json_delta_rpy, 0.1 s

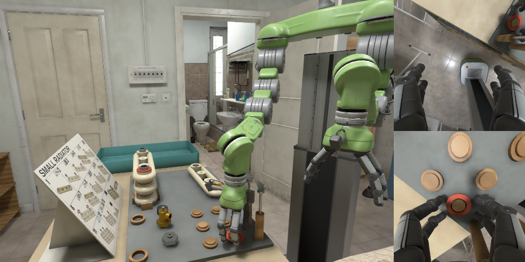R 596 41 38, -1 0 -100, -93 -37 1, 56, tips 19 -36 146, 18 36 147, -18 36 147, -18 -36 147. L 460 253 210, 0 0 -100, 0 -100 0, 126, tips 18 74 147, 18 -74 147, -18 -74 147, -18 74 147. Base. Camera 1043 424 458, -62 -75 -21, -77 64 -2

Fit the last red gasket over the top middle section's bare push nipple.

{"right": {"position": {"x": 0.1, "y": 0.0, "z": -1.7}, "grip": 0.37, "thumb": {"thumb_x": 0.0, "thumb_y": 1.0, "thumb_z": 0.0}, "index": {"index_x": 0.0, "index_y": -1.2, "index_z": 0.0}, "middle": {"middle_x": 0.0, "middle_y": -1.2, "middle_z": 0.0}, "ring": {"ring_x": 0.0, "ring_y": 1.0, "ring_z": 0.0}}}
